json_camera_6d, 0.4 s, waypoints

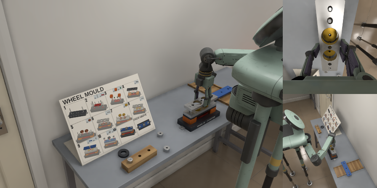R 315 31 1414, 0 86 50, 63 39 -67, 58. Base. Camera 865, 0 -86 -50
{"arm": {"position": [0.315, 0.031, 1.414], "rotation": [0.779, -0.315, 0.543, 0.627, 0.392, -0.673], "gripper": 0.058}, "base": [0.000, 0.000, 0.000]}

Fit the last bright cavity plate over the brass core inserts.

{"arm": {"position": [0.314, 0.036, 1.418], "rotation": [0.782, -0.307, 0.542, 0.623, 0.398, -0.673], "gripper": 0.048}, "base": [0.000, 0.000, 0.000]}
